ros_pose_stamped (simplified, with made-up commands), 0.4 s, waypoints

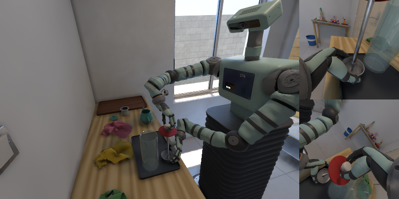R 494 46 217, 0 0 -100, -29 96 0, 38, tips 12 13 105, 18 64 105, 4 64 105. L 493 46 25, 81 9 -58, 10 -99 0, 63, tips 13 -3 105, 17 -78 105, 3 -79 105. Base. Camera 690 562 592, -20 -90 -39, -97 24 -6
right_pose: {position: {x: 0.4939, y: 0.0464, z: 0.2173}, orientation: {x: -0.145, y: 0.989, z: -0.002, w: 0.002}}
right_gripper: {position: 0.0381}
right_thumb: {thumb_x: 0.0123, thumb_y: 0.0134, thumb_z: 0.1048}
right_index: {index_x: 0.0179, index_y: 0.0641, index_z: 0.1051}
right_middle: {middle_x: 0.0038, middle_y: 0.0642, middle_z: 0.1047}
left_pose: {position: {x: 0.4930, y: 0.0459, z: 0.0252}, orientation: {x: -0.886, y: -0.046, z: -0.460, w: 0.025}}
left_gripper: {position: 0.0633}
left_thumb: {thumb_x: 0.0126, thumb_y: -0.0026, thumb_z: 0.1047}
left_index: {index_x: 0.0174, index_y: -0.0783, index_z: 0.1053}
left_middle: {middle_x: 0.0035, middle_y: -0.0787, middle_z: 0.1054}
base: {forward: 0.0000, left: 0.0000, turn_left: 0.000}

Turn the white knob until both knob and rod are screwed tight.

right_pose: {position: {x: 0.4944, y: 0.0483, z: 0.2173}, orientation: {x: -0.445, y: 0.896, z: 0.001, w: 0.002}}
right_gripper: {position: 0.0384}
right_thumb: {thumb_x: 0.0125, thumb_y: 0.0132, thumb_z: 0.1048}
right_middle: {middle_x: 0.0039, middle_y: 0.0642, middle_z: 0.1047}
left_pose: {position: {x: 0.4926, y: 0.0463, z: 0.0253}, orientation: {x: -0.887, y: -0.043, z: -0.459, w: 0.027}}
left_gripper: {position: 0.0487}
left_thumb: {thumb_x: 0.0137, thumb_y: -0.0273, thumb_z: 0.1025}
left_index: {index_x: 0.0168, index_y: -0.0655, index_z: 0.1057}
left_middle: {middle_x: 0.0034, middle_y: -0.0682, middle_z: 0.1042}
base: {forward: 0.0000, left: 0.0001, turn_left: 0.000}
